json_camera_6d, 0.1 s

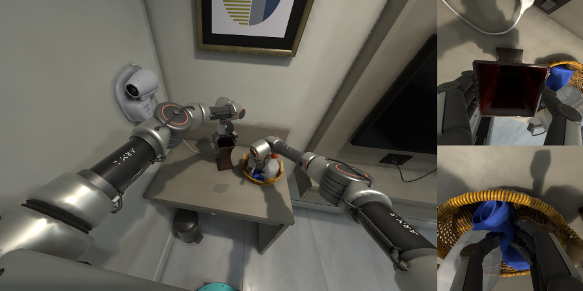R 221 152 877, 12 57 81, -89 -31 35, 13, tips 0 -18 146, 23 8 148, 0 12 147, -23 3 148. L 37 -13 840, 3 73 68, 98 -15 11, 89, tips 0 57 145, 23 -51 147, 0 -50 146, -23 -51 146. Camera 1507, 0 -73 -68
{"right": {"position": [0.221, 0.152, 0.877], "rotation": [-0.447, 0.763, -0.468, -0.886, -0.306, 0.348], "gripper": 0.013, "thumb": [0.000, -0.018, 0.146], "index": [0.023, 0.008, 0.148], "middle": [0.000, 0.012, 0.147], "ring": [-0.023, 0.003, 0.148]}, "left": {"position": [0.037, -0.013, 0.840], "rotation": [-0.188, -0.666, 0.722, 0.982, -0.153, 0.115], "gripper": 0.089, "thumb": [0.000, 0.057, 0.145], "index": [0.023, -0.051, 0.147], "middle": [0.000, -0.050, 0.146], "ring": [-0.023, -0.051, 0.146]}}

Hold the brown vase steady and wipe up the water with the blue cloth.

{"right": {"position": [0.221, 0.152, 0.877], "rotation": [-0.446, 0.763, -0.467, -0.886, -0.305, 0.349], "gripper": 0.000, "thumb": [0.000, -0.004, 0.140], "index": [0.023, 0.001, 0.145], "middle": [0.000, 0.005, 0.144], "ring": [-0.023, -0.006, 0.144]}, "left": {"position": [0.037, -0.013, 0.839], "rotation": [-0.188, -0.666, 0.722, 0.982, -0.153, 0.115], "gripper": 0.074, "thumb": [0.000, 0.046, 0.146], "index": [0.023, -0.045, 0.147], "middle": [0.000, -0.045, 0.147], "ring": [-0.023, -0.045, 0.147]}}
